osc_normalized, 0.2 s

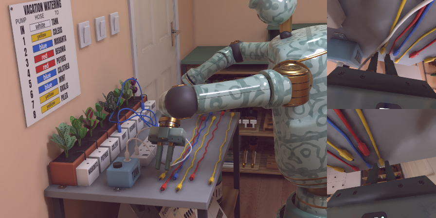R 490 -348 30, 1 -61 -79, 100 3 0, 20. L 492 261 37, 5 62 -79, -100 8 0, 20. Base. Camera 106 1557 632, 26 -92 -29, -96 -26 -6

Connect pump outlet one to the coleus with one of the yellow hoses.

[0.000, -0.031, -0.038, 0.000, 0.000, 0.000, 0.64, -0.003, 0.022, -0.059, -0.001, -0.001, -0.033, 0.64, 0.000, 0.000, 0.000]
